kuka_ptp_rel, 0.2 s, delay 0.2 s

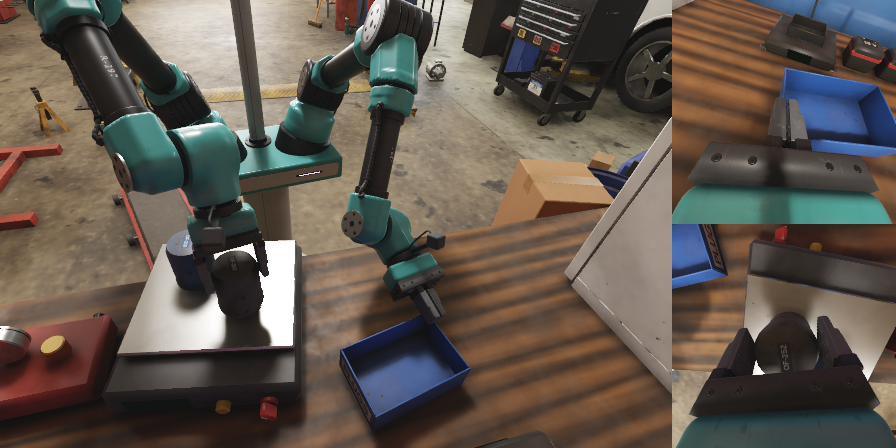R joints -3 35 94 144 -31 23, 685 -165 993, 43 3 -90, 6 -100 0, 75. L joints -10 55 94 28 -47 145, 802 150 891, 95 8 -30, 8 -100 0, 2. Camera 1082 -161 1431, -69 29 -66, 36 93 3

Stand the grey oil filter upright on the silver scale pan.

R: PTP_REL {A1 0.00, A2 0.51, A3 -0.11, A4 -0.85, A5 -0.13, A6 1.22}
R: GRIP(58.0)
L: GRIP(0.0)
